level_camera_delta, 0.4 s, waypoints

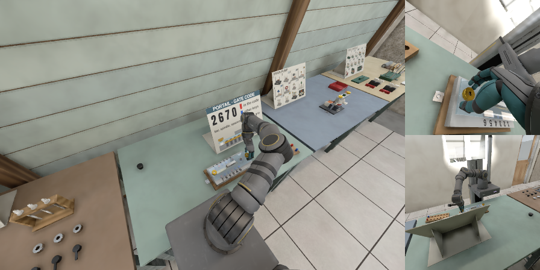R 262 691 480, 0 100 0, 7 0 -100, 39, tips 12 14 104, 20 66 105, 6 64 106. Base. Camera 764, 0 74 68, 100 0 0

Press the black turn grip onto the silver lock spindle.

R500492500500502500499t500499500i500500500m500500499 B501500500
